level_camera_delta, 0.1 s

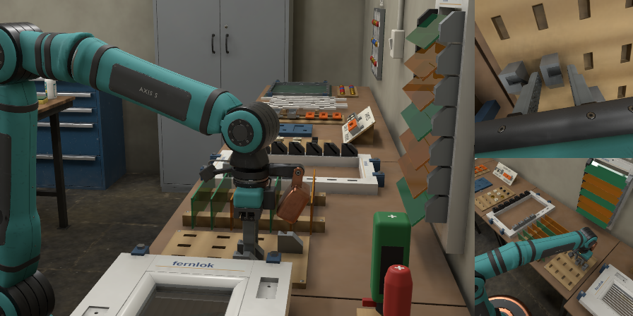R 22 441 1020, 0 100 0, 15 0 99, 38. Base. Camera 483, 0 26 97, 100 1 0

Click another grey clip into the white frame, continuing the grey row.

R500506500501500500500 B500500500
